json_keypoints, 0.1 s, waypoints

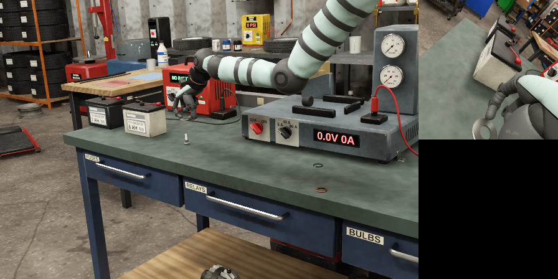R 679 -28 86, 0 0 -100, 98 -20 0, 18, tips 15 23 108, 23 69 109, 5 44 65, -12 42 58, -28 39 52. Base. Camera -453 1091 475, 65 -71 -28, -75 -66 -6
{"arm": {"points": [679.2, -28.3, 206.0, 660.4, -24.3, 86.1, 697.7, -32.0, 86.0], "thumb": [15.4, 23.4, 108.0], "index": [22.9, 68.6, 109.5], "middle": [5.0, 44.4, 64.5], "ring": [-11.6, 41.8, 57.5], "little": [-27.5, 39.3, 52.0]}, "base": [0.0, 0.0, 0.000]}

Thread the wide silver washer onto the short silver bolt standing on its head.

{"arm": {"points": [678.7, -25.3, 185.5, 667.1, -22.9, 65.5, 689.7, -27.5, 65.5], "thumb": [16.1, 26.7, 107.0], "index": [22.9, 64.6, 108.1], "middle": [5.0, 44.5, 64.6], "ring": [-11.4, 40.5, 58.6], "little": [-27.2, 38.9, 52.3]}}
